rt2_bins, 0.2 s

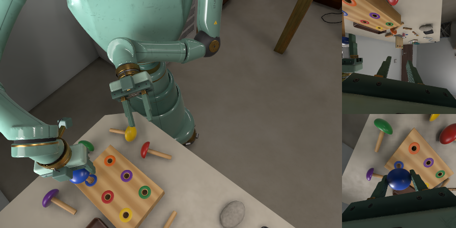R 494 -265 933, 4 -1 -100, 1 100 -1, 58. L 420 -65 1011, 94 2 -33, 5 98 21, 42. Camera 714 -29 1514, -50 8 -86, 25 97 -5

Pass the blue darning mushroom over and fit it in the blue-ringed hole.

0 128 128 124 128 128 128 143 128 128 128 128 128 128 158
